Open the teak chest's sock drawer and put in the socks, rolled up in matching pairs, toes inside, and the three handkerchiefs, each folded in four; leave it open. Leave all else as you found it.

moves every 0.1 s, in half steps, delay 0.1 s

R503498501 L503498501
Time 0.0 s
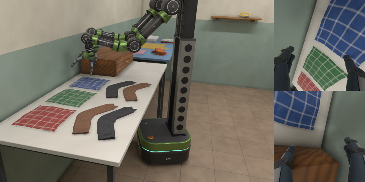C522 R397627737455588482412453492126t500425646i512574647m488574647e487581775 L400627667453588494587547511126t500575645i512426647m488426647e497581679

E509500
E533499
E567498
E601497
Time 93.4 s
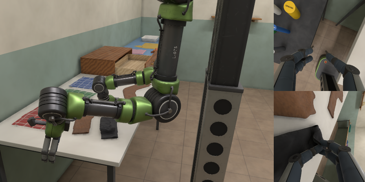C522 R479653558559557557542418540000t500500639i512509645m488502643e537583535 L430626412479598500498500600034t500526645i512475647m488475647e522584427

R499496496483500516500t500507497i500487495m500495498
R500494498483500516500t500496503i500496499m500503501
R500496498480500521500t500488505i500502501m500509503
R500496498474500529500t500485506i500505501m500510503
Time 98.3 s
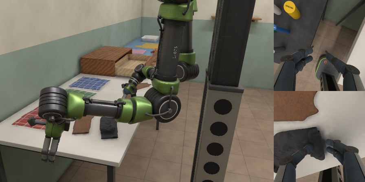C522 R489657568484598485570522568035t500474646i512525647m488526647e561583523 L430626412479598500498500600034t500526645i512475647m488475647e522584427

R500502498497500505500t500508497i500494498m500494498
R500500498497500505500t500502500i500498500m500497500
R499500496497500505500t500505498i500496499m500496499
R499500496497500503500t500513495i500490497m500490497
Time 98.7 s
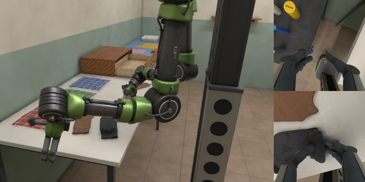C522 R488658568482597483570525567023t500480644i512521646m488520646e560583524 L430626412479598500498500600034t500526645i512475647m488475647e522584427

R499500496497500503500t500525489i500480493m500481493
R499500496497500503500t500526486i500478491m500478491
R499500496497500503500t500520490i500482493m500482493
R497498497497500505500
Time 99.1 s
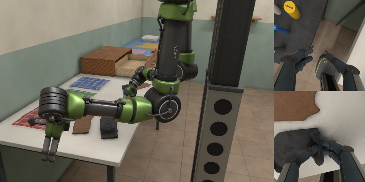C522 R488658567480596481569527567002t500492640i512512643m488511643e560583524 L430626412479598500498500600034t500526645i512475647m488475647e522584427

R497498497497500505500
R497498497t500520489i500483493m500483493
R497496497503500495500i500482492
R497496495511500487500t500521488m500482492
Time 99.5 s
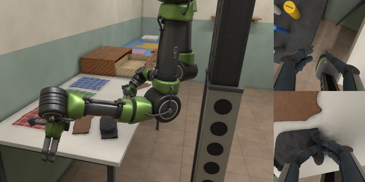C522 R487658567478595480569530566002t500492641i512511644m488510644e560583524 L430626412479598500498500600034t500526645i512475647m488475647e522584427

R496494493518500481500
R496494493520502479500
R496494493522500478500
R497494495523500476500
